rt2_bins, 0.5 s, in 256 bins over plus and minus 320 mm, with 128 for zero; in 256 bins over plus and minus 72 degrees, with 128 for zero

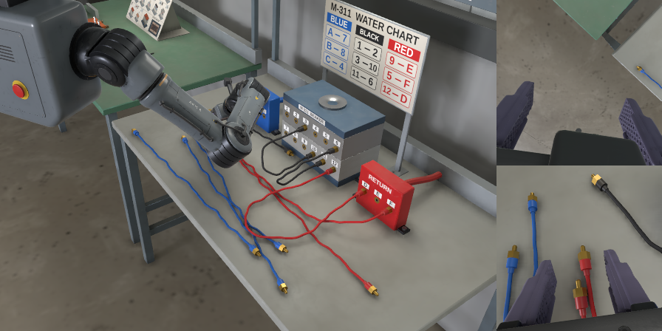R 531 -217 872, 39 60 -70, 83 -55 -1, 52. L 534 396 1315, 0 0 -100, 0 -100 0, 94. Base. Camera -763 -975 1771, 72 36 -59, 44 -90 -1

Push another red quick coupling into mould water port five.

0 132 133 115 128 128 128 176 128 128 128 128 128 128 0 128 128 128
